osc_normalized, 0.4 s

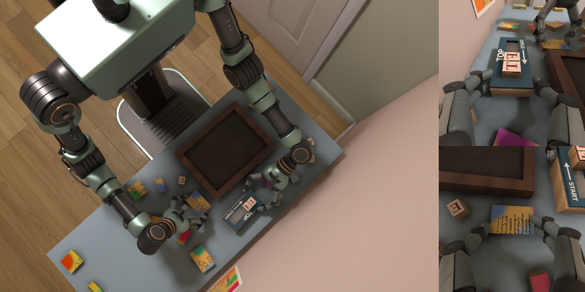R 454 -181 20, 2 62 -78, 99 9 9, 69, tips 0 -44 146, 12 38 147, -12 45 147. L 573 -14 26, 4 -87 -49, -100 -4 -1, 59, tips 0 39 146, 12 -37 146, -12 -38 146. Base. Camera 523 -128 1361, -12 11 -99, 68 73 0

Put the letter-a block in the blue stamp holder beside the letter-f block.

[0.004, 0.000, -0.003, 0.002, 0.005, 0.004, -0.20, 0.000, -0.044, 0.000, 0.000, 0.021, 0.000, 0.000, 0.061, 0.000, 0.000, 0.000, 0.000, 0.000, 0.000, 0.000, 0.29, 0.000, 0.000, 0.000, 0.000, 0.000, 0.000, 0.000, 0.000, 0.000, 0.000, 0.000, 0.000]
